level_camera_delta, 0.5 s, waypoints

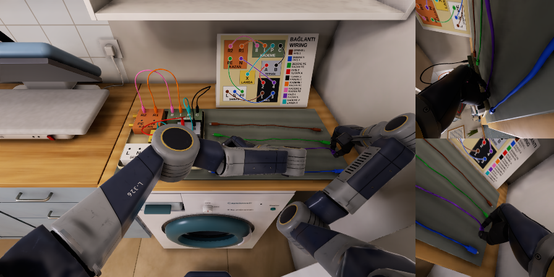R 421 490 380, 9 100 1, 0 -1 100, 1, tips 15 36 125, 16 58 126, 7 45 63, -10 42 56, -22 41 51. L 50 531 378, -79 61 -6, 8 1 -100, 0, tips 15 -39 124, 15 -61 126, 7 -44 71, -10 -40 63, -21 -39 57. Base. Head 0 48. Camera 1452, 0 75 67, 100 0 0

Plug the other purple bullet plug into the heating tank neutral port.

R451483519499498513499t502513496i502486495m500500500r500500500l501499501 L493473541501500468500t501490496i502516495m500500495r500499494l500500496 B501500500
